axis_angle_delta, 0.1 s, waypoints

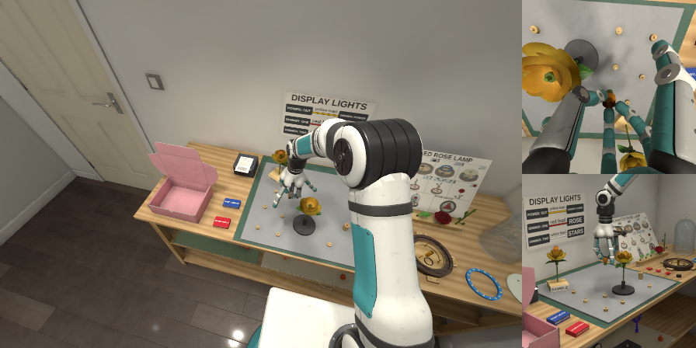R 583 211 195, 1 0 -100, 78 62 1, 19, tips 0 -17 147, 93 -30 143, 11 15 146, -10 14 147, -100 -33 140. Base. Camera 20 207 937, 64 16 -75, 24 -97 0

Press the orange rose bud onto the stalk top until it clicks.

position: -2.5 -6.0 6.9; rotation: -0.04 0.09 -1.00 3.0; gripper: 0.4; thumb: 0.0 0.9 -0.5; index: -0.4 0.2 0.2; middle: -0.4 -0.7 -0.4; ring: 0.5 -0.7 -0.4; little: 0.1 0.0 0.1
base: -0.1 0.0 0.0
